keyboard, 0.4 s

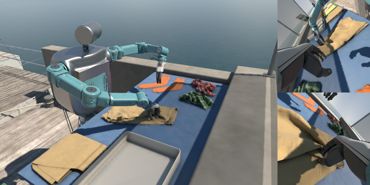R 78 734 1075, 6 100 6, 74 -9 66, 16, tips 15 31 125, 21 62 125, 4 60 126. L 136 600 1365, 0 100 0, 17 0 98, 40, tips 15 -19 124, 21 -74 125, 4 -74 125. Base. Camera 752, -1 46 89, 100 3 0

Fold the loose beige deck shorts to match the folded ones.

R> d2 f1 w1 i1 l1 x16 thumb 0 5 -1 index 0 -6 0 middle 0 -5 -1 L> x1
